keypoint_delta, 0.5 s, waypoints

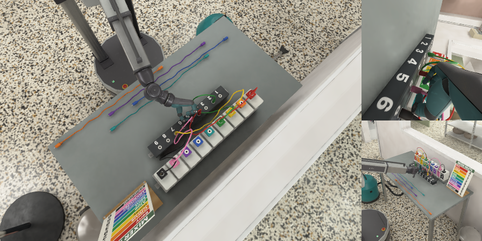R 74 885 259, 44 48 -76, 86 1 51, 9, tips 17 28 105, 17 69 106, 6 35 83, -9 31 80, -18 32 70. Base. Camera 948, 2 96 27, 100 -2 0

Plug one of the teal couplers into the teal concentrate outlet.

R452419544465519501461520489t500501499i501498499m500501504r500500499l500500501 B500500500
